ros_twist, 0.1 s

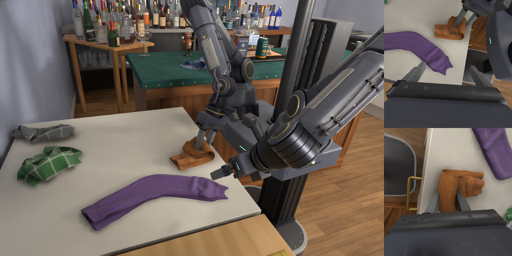R 329 23 808, 36 11 -93, 89 27 38, 41. L 356 256 887, 7 -67 -74, -99 -10 0, 110. Base. Camera 685 681 1301, -37 -79 -49, -91 40 4

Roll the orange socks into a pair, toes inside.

right_twist: {linear: {x: 0.010, y: 0.004, z: -0.009}, angular: {x: 0.00, y: 0.00, z: 0.00}}
right_gripper: {position: 0.034}
left_twist: {linear: {x: 0.000, y: 0.000, z: 0.000}, angular: {x: 0.00, y: 0.00, z: 0.00}}
left_gripper: {position: 0.110}
cmd_vel: {linear: {x: 0.000, y: 0.000}, angular: {z: 0.00}}
